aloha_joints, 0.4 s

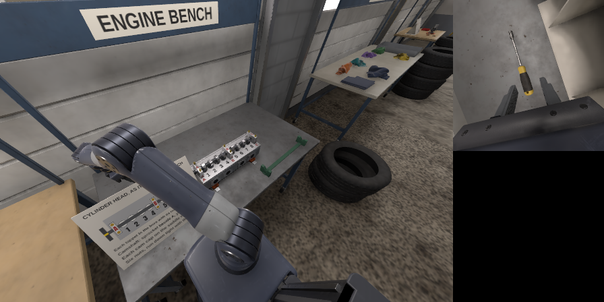R joints -25 59 54 -15 75 125, 595 188 150, -1 -29 -96, -100 8 -1, 46. Torso joints 574. Base. Head -40 48. Camera 1 103 778, 51 -43 -74, -65 -76 0
[-0.438, 1.026, 0.947, -0.268, 1.318, 2.175, 0.42, 0.574, 0.000, 0.000, 0.000, -0.704, 0.837]

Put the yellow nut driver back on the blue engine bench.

[-0.447, 0.970, 0.989, -0.265, 1.340, 2.179, 0.42, 0.574, 0.000, 0.000, 0.000, -0.701, 0.837]
